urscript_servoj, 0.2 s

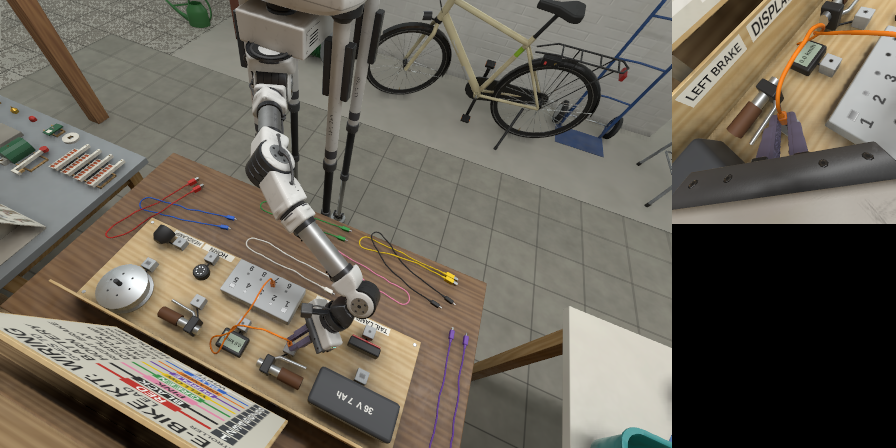R joints -25 96 -123 51 -104 91 -59, 822 371 872, 50 -51 -70, -71 -71 0, 11. Torso joints 640. Base. Camera 970 473 1658, -54 -16 -83, -40 91 9
servoj([-0.4281, 1.6815, -2.1529, 0.8910, -1.8066, 1.5896, -1.0270])
rq_move(230)
set_torso([0.640])
set_base([0.000, 0.000, 0.0000])

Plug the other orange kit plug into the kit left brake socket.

servoj([-0.4313, 1.6716, -2.1566, 0.8845, -1.8110, 1.5824, -1.0241])
rq_move(255)
